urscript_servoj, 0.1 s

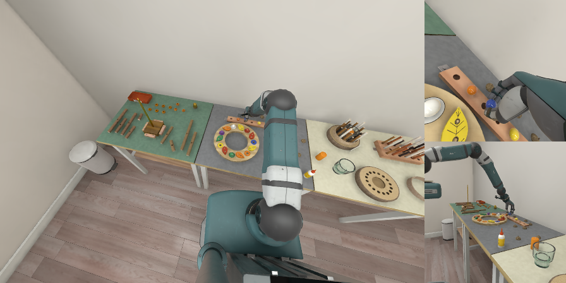R joints 3 65 80 -3 1, 736 -15 53, 1 1 -100, 100 -6 1, 18, tips 15 29 124, 24 62 125, 7 63 126. Torso joints 715. Base. Camera 10 178 873, 53 4 -85, 7 -100 0
servoj([0.0460, 1.1345, 1.3925, -0.0461, 0.0115])
rq_move(206)
set_thumb([0.015, 0.029, 0.124])
set_index([0.024, 0.062, 0.125])
set_middle([0.007, 0.063, 0.126])
set_torso([0.715])
set_base([0.000, 0.000, 0.0000])

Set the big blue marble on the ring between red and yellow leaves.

servoj([0.0713, 1.0103, 1.6219, -0.1957, 0.0966])
rq_move(246)
set_thumb([0.016, 0.037, 0.123])
set_index([0.023, 0.058, 0.124])
set_middle([0.006, 0.059, 0.124])
set_base([0.000, 0.000, 0.0001])
